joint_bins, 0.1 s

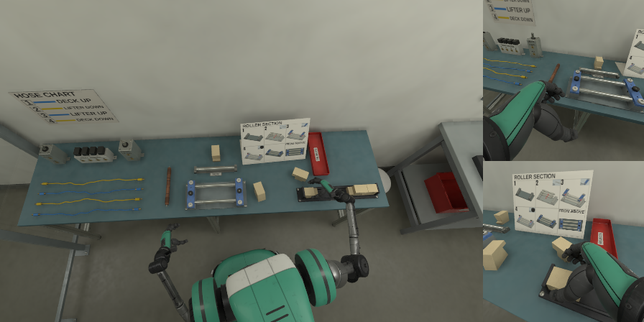R joints -15 48 20 83 95 -54 -12, 419 -461 107, 13 61 -78, 98 -19 1, 75, tips 15 2 125, 21 92 125, 3 92 125, -13 92 121, -28 94 107. L joints -24 14 34 132 56 -74 18, 352 307 191, 18 -58 -79, -95 -31 1, 76, tips 15 -1 125, 21 -92 126, 4 -93 125, -12 -93 122, -28 -94 107. Torso joints 408. Base. Camera 95 66 1511, 40 -11 -91, -26 -97 1

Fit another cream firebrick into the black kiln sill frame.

116 126 130 149 108 143 160 203 128 128 128 128 128 128 128 128 128 128 128 128 128 128 128 128 128 128 128 128 128 128 203 128 128 128 128 128 128 128 128 128 128 128 128 128 128 128 128 128 128 128
